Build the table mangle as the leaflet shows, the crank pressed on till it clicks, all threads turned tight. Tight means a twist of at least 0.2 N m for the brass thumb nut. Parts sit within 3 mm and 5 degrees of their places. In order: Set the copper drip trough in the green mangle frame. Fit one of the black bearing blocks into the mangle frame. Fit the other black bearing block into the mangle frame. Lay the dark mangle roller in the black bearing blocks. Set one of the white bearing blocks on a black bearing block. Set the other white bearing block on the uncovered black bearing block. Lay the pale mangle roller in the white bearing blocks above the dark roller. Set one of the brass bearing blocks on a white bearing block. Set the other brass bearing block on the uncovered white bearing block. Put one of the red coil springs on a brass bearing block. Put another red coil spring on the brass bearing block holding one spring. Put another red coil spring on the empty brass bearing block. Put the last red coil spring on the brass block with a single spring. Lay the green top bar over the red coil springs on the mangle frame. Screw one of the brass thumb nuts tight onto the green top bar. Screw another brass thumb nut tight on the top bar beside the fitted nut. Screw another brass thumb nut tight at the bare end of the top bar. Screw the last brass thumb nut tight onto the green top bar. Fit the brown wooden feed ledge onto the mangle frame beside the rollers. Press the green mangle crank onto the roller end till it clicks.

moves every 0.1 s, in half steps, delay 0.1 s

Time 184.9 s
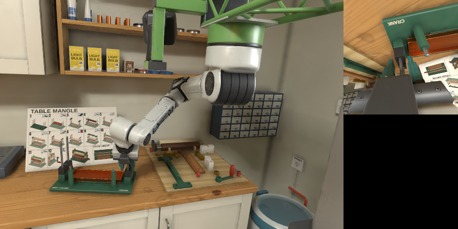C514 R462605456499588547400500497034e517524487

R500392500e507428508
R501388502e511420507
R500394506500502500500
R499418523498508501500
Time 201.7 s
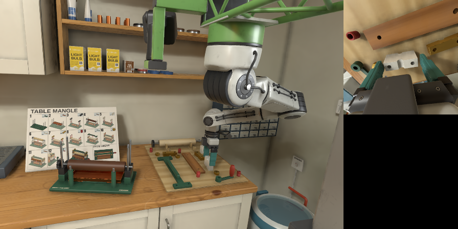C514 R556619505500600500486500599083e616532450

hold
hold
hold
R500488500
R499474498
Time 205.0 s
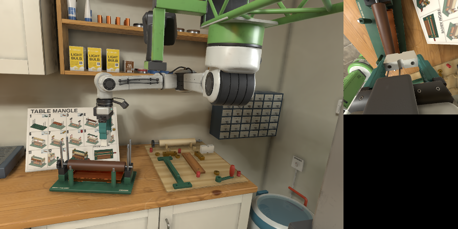C514 R428582472501600500494500600079e510517486

R404460475e411480462
R407446476500502500500e411470456
R411444477e414470451
R414444478501502502500e421470447
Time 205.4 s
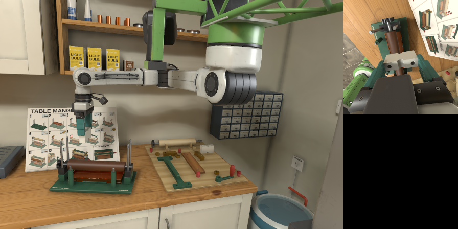C514 R408573467501600499496501600079e491512476

R429456480
R445466485
R466480492
R484488496
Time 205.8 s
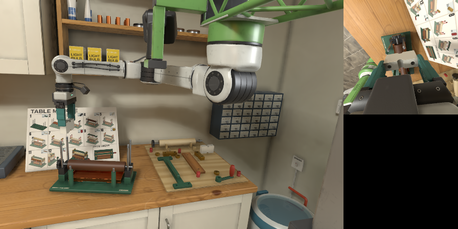C514 R394565463500600500496500600079e479508467

hold
hold
R500498500
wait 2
R503516491502502499500
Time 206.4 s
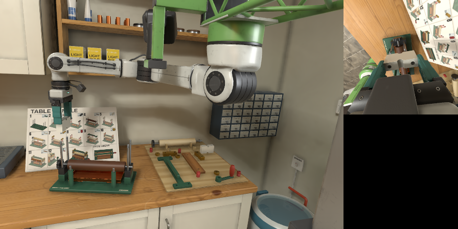C514 R393564463500600500496500600079e479508467

R505534482
R505540484
R504536493
R501532498e500514500
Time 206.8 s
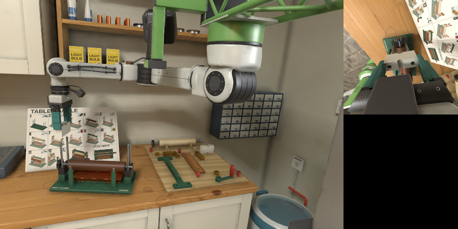C514 R394571460500600501497499600079e479513467

R499530498e498510499
R502528499e500514500
R502526499e500516500
R500514500e500504500
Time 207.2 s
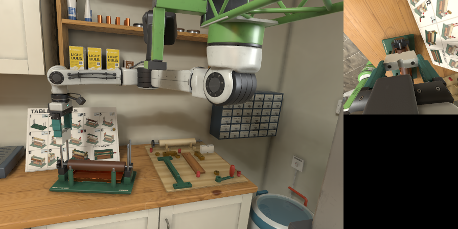C514 R394577460501600501497499600079e479515467

Re500500500
hold
hold
hold
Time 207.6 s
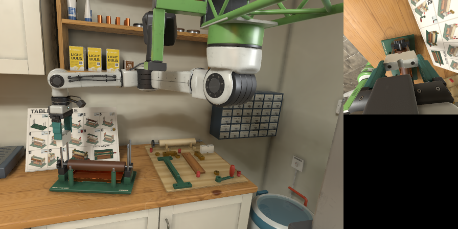C514 R394579460500600501497499600079e479515467

R500512500
R502528499
R502552499
R500570500
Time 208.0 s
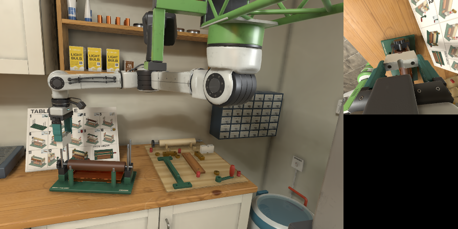C514 R394583460500600501497499600079e479519467

R499580498
R500576500e496538489
R500558500e495526489
R500538500500500500511e498516492
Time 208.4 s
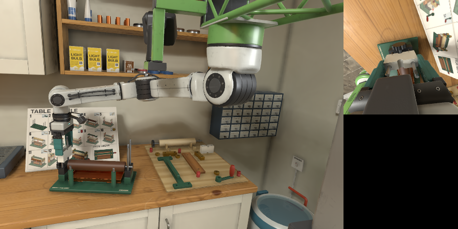C514 R394599460501600501497500600079e478527464

R502518499
hold
hold
hold
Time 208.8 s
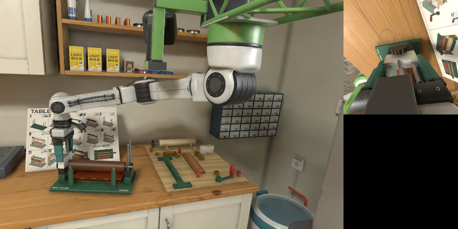C514 R394603460500600500497500600081e478528464

R500500500
hold
hold
hold
R500486500
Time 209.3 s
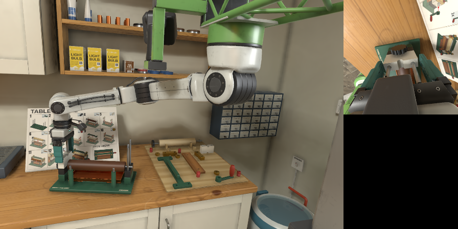C514 R394603460501600500497500600090e478528464

R500472500
R500446500
R500426500
R502410501500502500500e509450514
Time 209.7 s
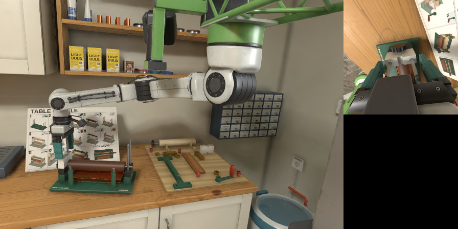C514 R394595460501600500497500600090e479524466

R509408503e512444517
R524432511500506500500
R542468523500510500500
R561506534500514500500
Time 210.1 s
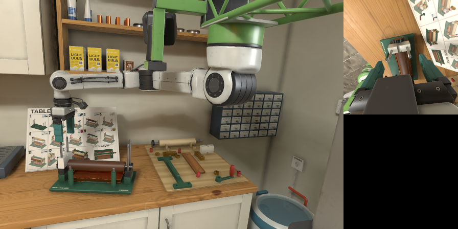C514 R397579462500600501501499600090e484515471

R575534542500516500500
R585550545499518498500e584524548
R587552546498518499500e584522543
R590542550500520500500
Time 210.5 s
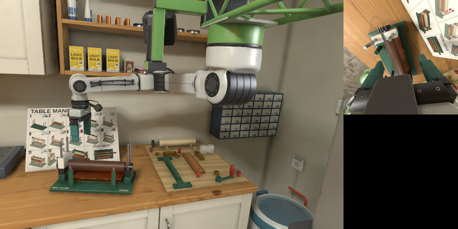C514 R414586471500600501513499599090e501520481

R593530551500520500500
R595516552500522500500
R598506554500522500500e596500527
R600500555500522500500e599494522
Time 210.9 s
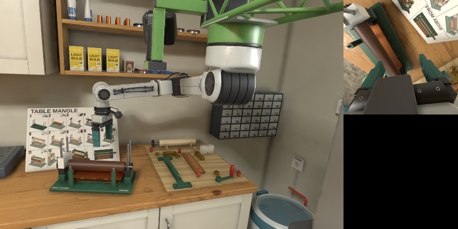C514 R434592482500600500528500596090e522523488

R600500555499522498500e601498515
R600504555499522498500e595504509
R600510553500522500500e593504503
R598516554500522500500e596502498
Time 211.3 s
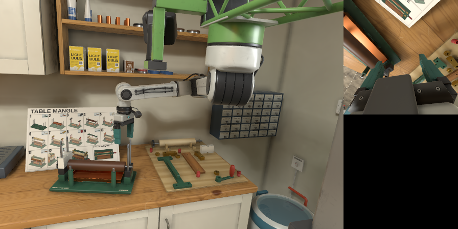C514 R455593494500600500543500590090e543523490

R598522554500522500504e586508493
R598524554500520500500e586508488
R598526554500520500500
R598528554499522498500
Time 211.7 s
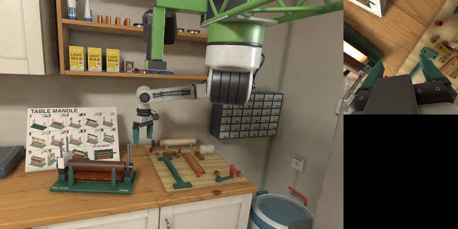C514 R476597505500600500557500582094e562525488

R596524554500522500500
R598522554500522500500e568506477
R598522554500522500500e564500476
R598518554500522500500e558502476
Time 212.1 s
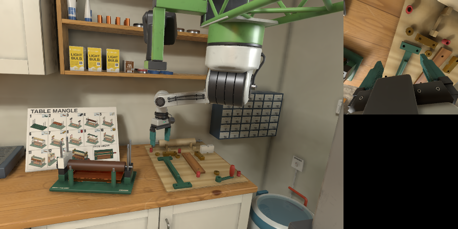C514 R497603517500600500570500572094e576527483

R598514554500522500500e553502475
R600508555501522498500e545500478
R600506555501522498500e540500479
R600504555500522500500e536500481
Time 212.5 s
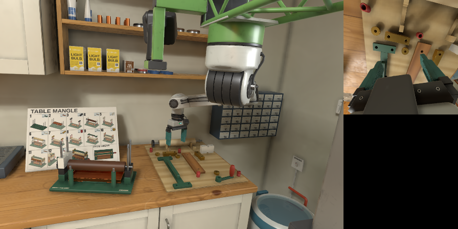C514 R518606529500600500580500560094e586528478

R600500555500522500500e532496482
R600498555502522499500e528494483
R598500554502522499500e521494487
R598502554500522500500
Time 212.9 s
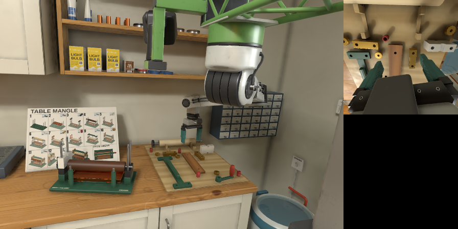C514 R539606540500600500589500546094e592527475

R594504553500520500500
R580508544500518500500
R565508535502514499500
R537506520502508499500
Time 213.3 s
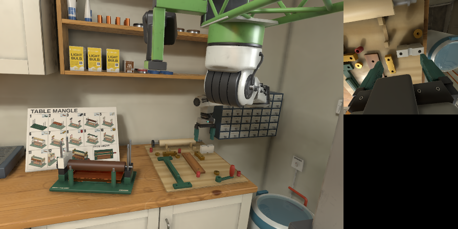C514 R558607551500600500595500532094e593529474

hold
hold
hold
hold
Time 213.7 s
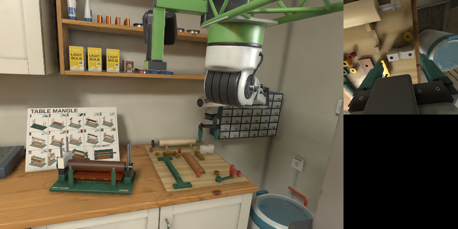C514 R561608552500600500595500530094e592529474

R500500500
R500504500e495498506
R500512500e494502506
R500518500e495504504
R499524498e493514504
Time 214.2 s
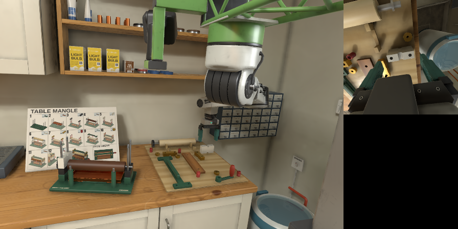C514 R561610552500600500595500530094e592529475

R499528498e491518505
R498530499500500500500
R499528498
R500522500
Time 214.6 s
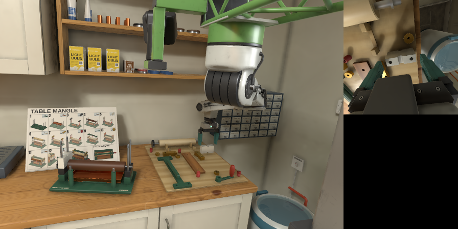C514 R561616552500600500595500530094e590533475

R500518500
R500510500
hold
hold
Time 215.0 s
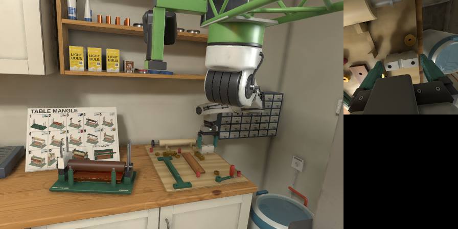C514 R561619552500600500595500530094e589534475

R500500500500500500475
hold
hold
hold
hold
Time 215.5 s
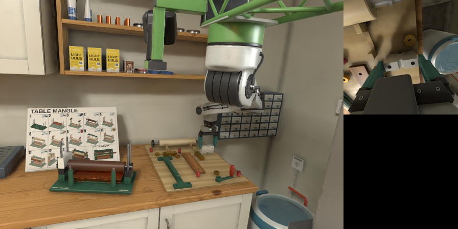C514 R561619552500600500595500530080e589535475

hold
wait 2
R499488498
R497474497
R489456491500496500500
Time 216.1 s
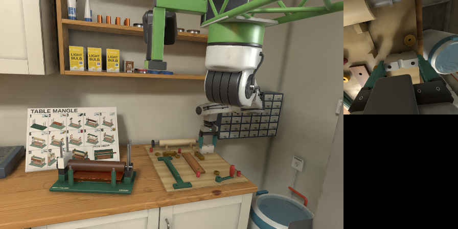C514 R561618552500600500595500530079e590533475

R477446478498490501500
R457448463498484501500e523468493
R440460447500478500500e524470490
R424474435500472500500e517480493
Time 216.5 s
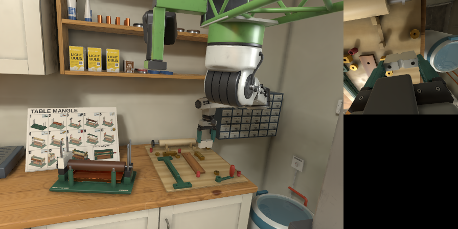C514 R554608546500600500592500538079e595527473

R420482428498470501500e511488495
R417480427498470501500e502488501
R418474429500470500500e497486505
R418464431500472500500e492482509
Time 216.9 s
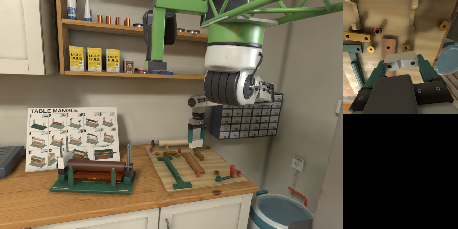C514 R537603531500600500582500558079e596524472

R421456432498472501500e487478512
R423450434498472501500e482476516
R423450434498472501500e480476517
R423452432500472500500e471474521
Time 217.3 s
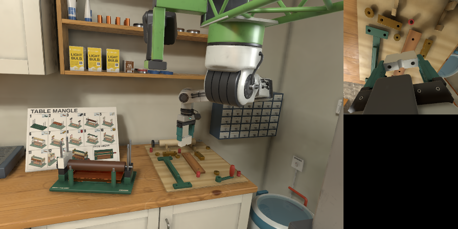C514 R520594517500600500568500573079e593519475

R421454432500472500500e467476523
R420458430498470501500e458478527
R418462431498470501500e450480528
R418464429498470501500e440480531
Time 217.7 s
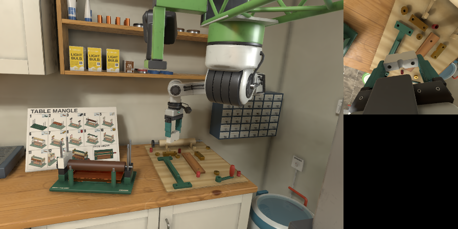C514 R503585502500600500551500586079e584515481

R418462429500470500500
R419468426500470500500
R418462431500472500500
R418466429498470501500
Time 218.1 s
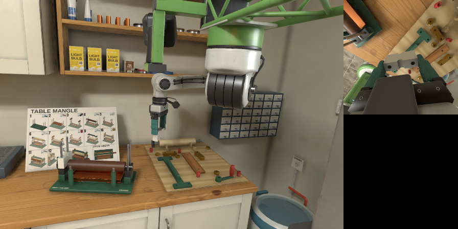C514 R486577487501600500530500595079e569511487

R418468429498470501500e410484521
R420470428500470500500e409482517
R423472434501472502500e409484511
R435480445498478501500e425488506
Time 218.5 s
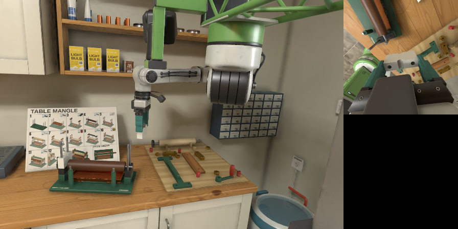C514 R468571472501600500509500600079e550508491

R452482458498482501500
R471488473500488500500
R486494488
R494498495
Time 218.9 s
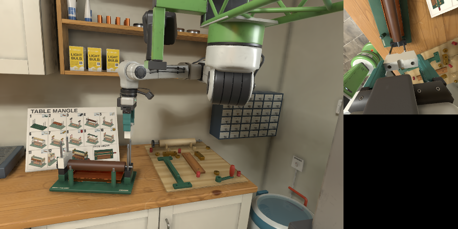C514 R459568464501600500497500600079e541506491

hold
hold
hold
R508510493501500502500
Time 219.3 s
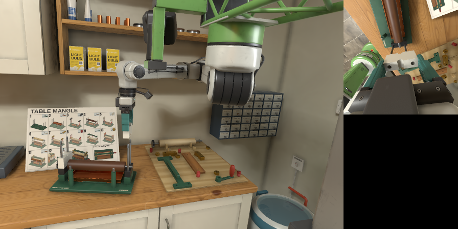C514 R459568464501600500497500600079e540506491

R514520485
R513522488
R506520494
R503524497
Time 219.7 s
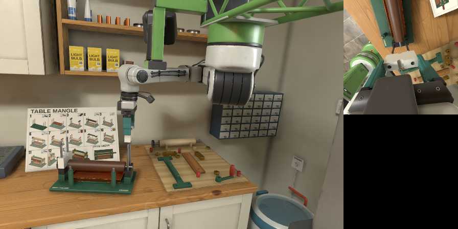C514 R461572462500600500498500600079e542509491

R501526498
R499528498
R500526500
R500516500
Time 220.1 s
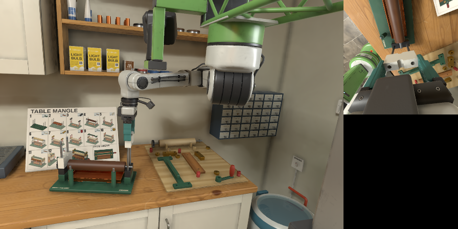C514 R461578462500600500497500600079e542513491

hold
hold
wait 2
R500510500
R500528500e500510500
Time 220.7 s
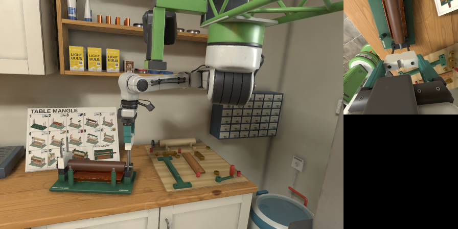C514 R461579462500600500497500600079e542514491

R499552498
R499570498
R500580500
R502576499
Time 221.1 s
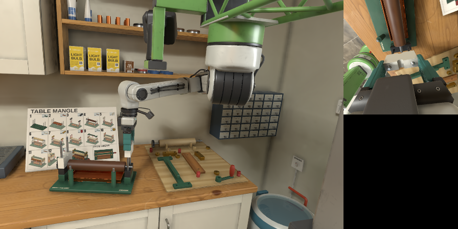C514 R461591462500600500497500600079e541522491

R502558499
R500538500500498500511e497520497
R500518500e496504499
hold
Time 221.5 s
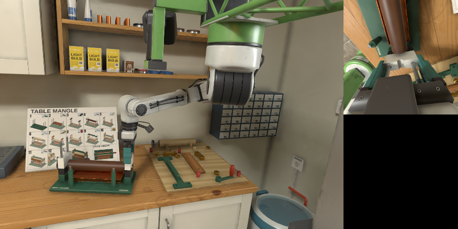C514 R461603462500600500497500600079e541528490

hold
hold
hold
hold
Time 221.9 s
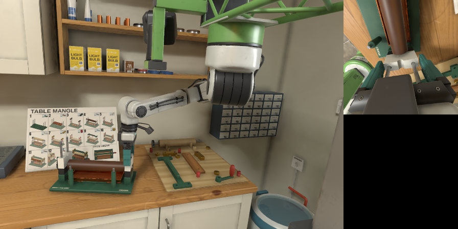C514 R461603462500600500497500600090e541528490

hold
R500498500
hold
R500496500
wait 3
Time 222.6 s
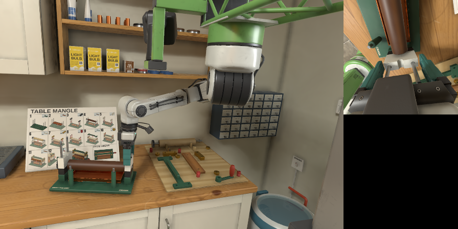C514 R461603462500600500497500600090e541527490

R500490500
R500476500
R500452500
R500430500
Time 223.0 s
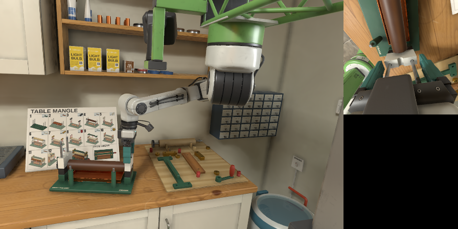C514 R461599462500600500497500600090e541526490

R502414501
R504408505e506438505
R510422520502500499500
R518448538502498501500
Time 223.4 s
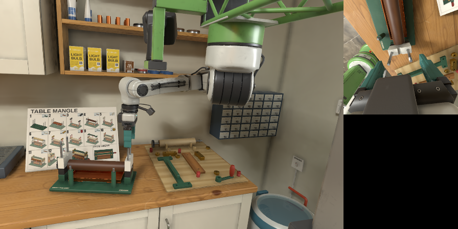C514 R462579464500600501497499600090e543513491

R531480560504494501500
R538506576504494501469
R544524589506494500500
R545532593506492500500e554508492
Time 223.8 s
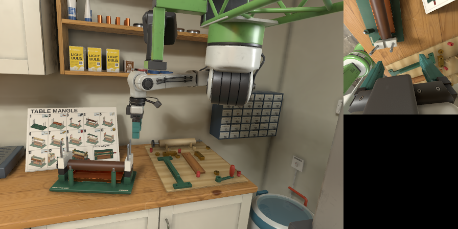C514 R470579479499600504492496600090e555512490

R545532593506492500500e551506491
R546534595506492500500e547510490
R547538592506492500500e541516490
R545540591506492500500e534518489
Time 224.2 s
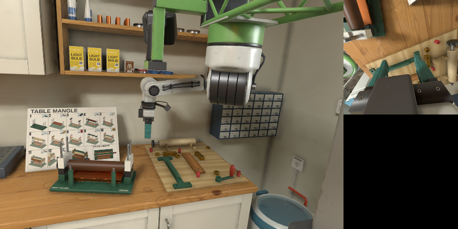C514 R480587499499600507486492599059e565515488

R543546587506494500500e531520491
R543552585507494502500e523522493
R540554584507494502500
R540548584506492500500
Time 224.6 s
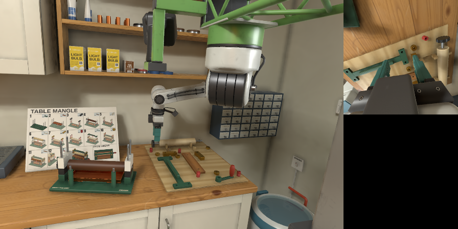C514 R488598518497599511482488598059e570520487

R543542585506492500500
R545530591507492502500
R546516595507494502500e503506497
R546508597507494502500e499502498
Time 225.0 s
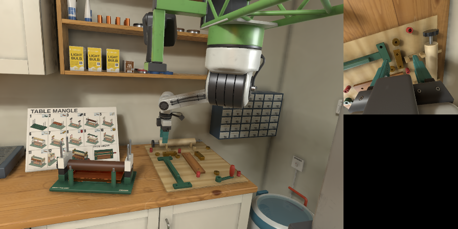C514 R498604537496599515476484596059e572523486

R546506595507492502500e492502502
R544508589504492501500
R538506576504494501500
R529508560505496503500
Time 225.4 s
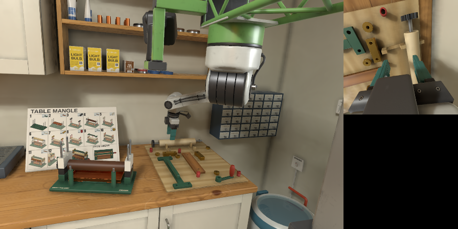C514 R507606556494598518471481594059e569525486

R517504535504498501500
hold
hold
hold
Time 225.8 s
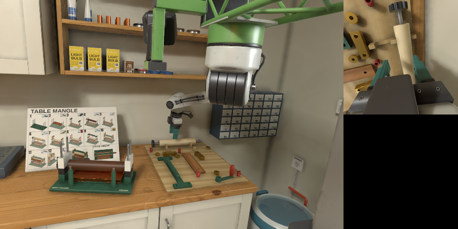C514 R509607560493598520470479593059e568526486

hold
R504502505
R509504514
R514510525
R521514533
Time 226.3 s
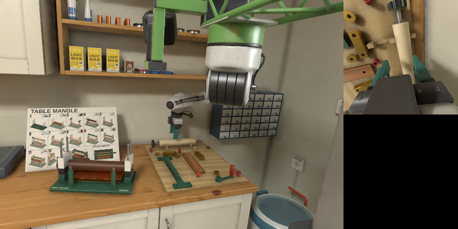C514 R511608562493598520470479593059e566527487

R523524535
R520530532
R513538521e470520503
R506538513
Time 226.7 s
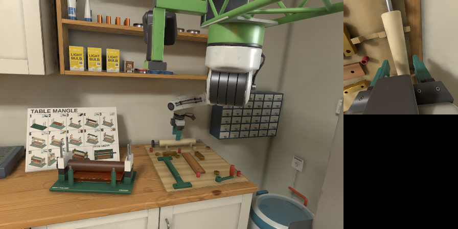C514 R515613569493598520470479593059e560531487

R501538504
R500534500
R500528500
R502522499
